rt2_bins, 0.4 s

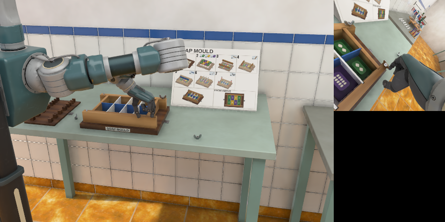R 422 -245 91, 1 1 -100, 54 -84 0, 22, tips 15 22 124, 14 76 126, 7 44 74, -10 41 66, -21 39 60. Base. Camera -635 -881 669, 81 41 -42, 45 -89 -1

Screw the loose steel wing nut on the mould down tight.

0 159 139 128 128 128 128 202 128 128 128 128 127 128 128 128 128 128 128 128 128 128 128 128 128 128
